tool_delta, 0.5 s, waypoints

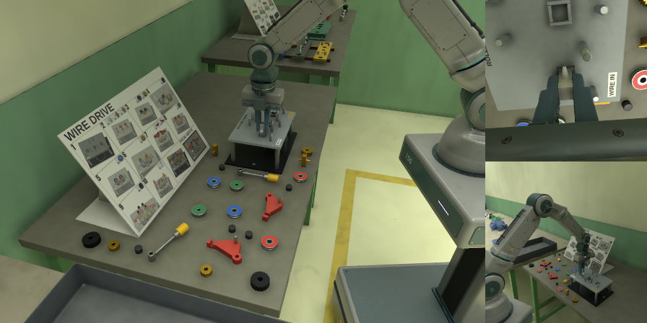R 53 556 949, 1 100 0, 95 -1 -31, 13. Base. Camera 677, -1 58 81, 100 1 0

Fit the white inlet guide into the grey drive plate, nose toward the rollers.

R500500502500500500487 B500500500
